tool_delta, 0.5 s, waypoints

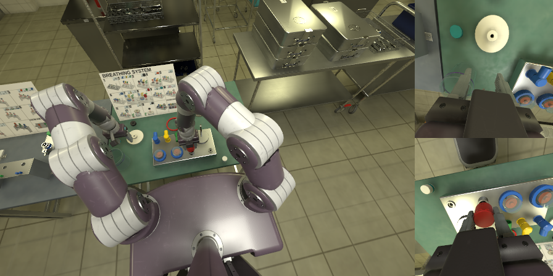R -88 750 349, 0 100 0, -98 0 -20, 42. L -445 764 390, -1 100 1, 98 0 19, 56. Base. Camera 889, 0 88 47, 100 0 0

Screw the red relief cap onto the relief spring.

R500497519499500500490 L500500500
